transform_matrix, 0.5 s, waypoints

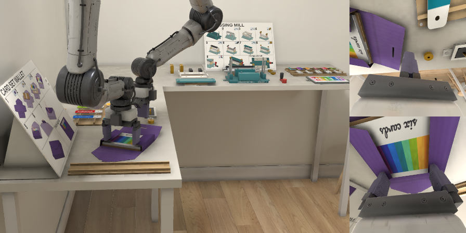R -56 38 837, 0 0 -100, 100 9 0, 94. L -90 252 855, 1 -8 -100, -10 99 -8, 0. Base. Camera 707 -1215 1384, -39 87 -31, 91 42 1
right matrix: -0.085 0.996 -0.002 -0.056 0.996 0.085 0.000 0.038 0.000 -0.002 -1.000 0.837; gripper: 0.094
left matrix: -0.995 -0.099 0.012 -0.090 -0.100 0.992 -0.079 0.252 -0.004 -0.080 -0.997 0.855; gripper: 0.000
base: 0.000 0.000 0.000

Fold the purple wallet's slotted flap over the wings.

right matrix: -0.085 0.996 -0.001 -0.056 0.996 0.085 0.000 0.038 0.000 -0.001 -1.000 0.836
left matrix: -0.995 -0.095 0.011 -0.090 -0.096 0.990 -0.100 0.254 -0.001 -0.101 -0.995 0.830
